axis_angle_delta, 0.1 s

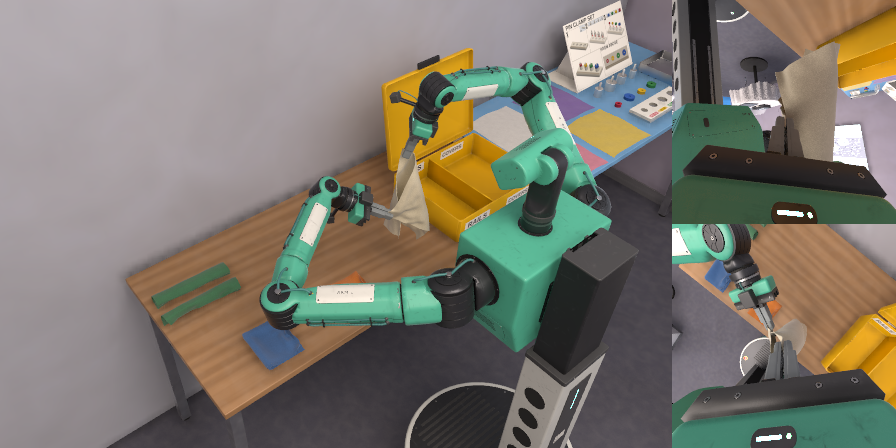R 473 29 468, 20 24 -95, 74 -67 -2, 2. L 464 95 285, -47 -74 -48, 72 -63 28, 2. Base. Camera -554 1061 1519, 59 -45 -67, -62 -79 -1

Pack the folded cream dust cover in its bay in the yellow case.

right position: -0.1 -0.3 -0.1; rotation: -0.09 0.12 -0.99 7.9; gripper: 0.0
left position: 0.0 0.2 0.1; rotation: 0.72 0.36 0.59 5.0; gripper: 0.0
base: 0.0 0.0 0.0
